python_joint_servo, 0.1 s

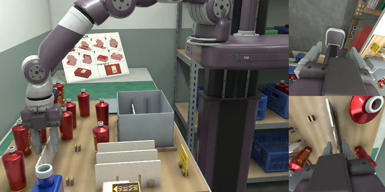R joints 72 68 24 43 0 46 -72, 225 -686 896, 0 1 -100, 1 -100 -1, 34. L joints -31 27 5 121 0 26 31, 351 13 1072, 0 0 -100, 0 -100 0, 94. Torso joints 841. Base. Camera 912 -492 1277, -94 11 -33, 11 99 0
right.servo_j([1.253, 1.188, 0.410, 0.745, 0.007, 0.801, -1.263])
right.gripper.move(0.034)
left.servo_j([-0.541, 0.471, 0.089, 2.118, -0.001, 0.461, 0.542])
left.gripper.move(0.094)
torso.move(0.841)
base.move(0.000, 0.000, 0.000)

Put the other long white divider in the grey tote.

right.servo_j([1.252, 1.185, 0.414, 0.747, 0.001, 0.791, -1.249])
right.gripper.move(0.000)
left.servo_j([-0.541, 0.472, 0.089, 2.118, -0.002, 0.462, 0.543])
